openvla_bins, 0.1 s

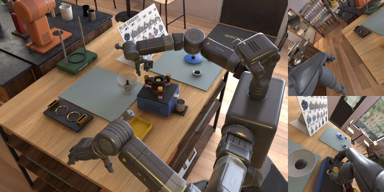R -6 -134 1517, 2 73 68, 63 -54 56, 38, tips 15 20 124, 24 74 125, 6 72 125, -9 40 66, -21 39 59. L -154 204 865, 2 73 68, 90 29 -34, 96, tips 15 12 123, 21 -106 124, 4 -106 125, -13 -107 122, -28 -104 102. Base. Camera 1142, -2 -73 -68

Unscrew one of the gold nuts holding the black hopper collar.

132 128 125 130 137 137 24 129 141 123 127 122 126 128 121 126 128 128 127 127 129 126 128 128 128 128 128 128 255 128 128 128 128 128 128 128 128 128 128 128 128 128 128 128 128 128 128
